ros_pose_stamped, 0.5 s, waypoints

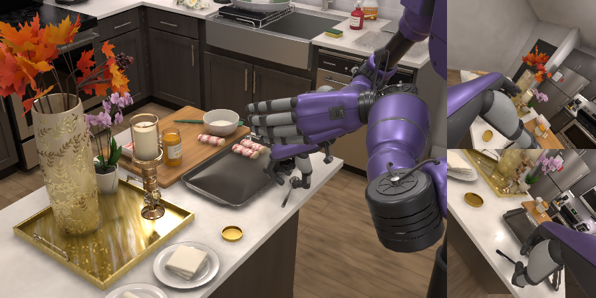R 494 -349 43, -6 -13 -99, 86 -51 1, 10, tips 29 56 196, 30 109 198, 11 76 130, -17 70 116, -37 69 104. L 579 -163 461, 38 -86 -35, -92 -40 -2, 168, tips 26 18 216, 37 -182 218, 7 -183 219, -22 -184 213, -49 -181 180. Camera 925 1186 1149, -11 -85 -52, -99 14 -1
right_pose: {position: {x: 0.4936, y: -0.3488, z: 0.0435}, orientation: {x: 0.866, y: 0.495, z: -0.059, w: 0.042}}
right_gripper: {position: 0.0103}
right_thumb: {thumb_x: 0.0293, thumb_y: 0.0560, thumb_z: 0.1957}
right_index: {index_x: 0.0304, index_y: 0.1088, index_z: 0.1980}
right_middle: {middle_x: 0.0111, middle_y: 0.0762, middle_z: 0.1296}
right_ring: {ring_x: -0.0172, ring_y: 0.0702, ring_z: 0.1156}
right_little: {little_x: -0.0372, little_y: 0.0686, little_z: 0.1043}
left_pose: {position: {x: 0.5786, y: -0.1627, z: 0.4610}, orientation: {x: 0.685, y: -0.457, z: 0.479, w: 0.306}}
left_gripper: {position: 0.1680}
left_thumb: {thumb_x: 0.0263, thumb_y: 0.0185, thumb_z: 0.2162}
left_index: {index_x: 0.0368, index_y: -0.1823, index_z: 0.2183}
left_middle: {middle_x: 0.0070, middle_y: -0.1829, middle_z: 0.2193}
left_ring: {ring_x: -0.0219, ring_y: -0.1840, ring_z: 0.2127}
left_little: {little_x: -0.0491, little_y: -0.1807, little_z: 0.1800}

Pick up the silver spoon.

right_pose: {position: {x: 0.4899, y: -0.3481, z: 0.0050}, orientation: {x: 0.866, y: 0.495, z: -0.068, w: 0.039}}
right_gripper: {position: 0.0101}
right_thumb: {thumb_x: 0.0293, thumb_y: 0.0561, thumb_z: 0.1954}
right_index: {index_x: 0.0301, index_y: 0.1084, index_z: 0.1977}
right_middle: {middle_x: 0.0110, middle_y: 0.0764, middle_z: 0.1298}
right_ring: {ring_x: -0.0180, ring_y: 0.0708, ring_z: 0.1155}
right_little: {little_x: -0.0367, little_y: 0.0686, little_z: 0.1043}
left_pose: {position: {x: 0.5789, y: -0.1632, z: 0.4609}, orientation: {x: 0.684, y: -0.457, z: 0.480, w: 0.305}}
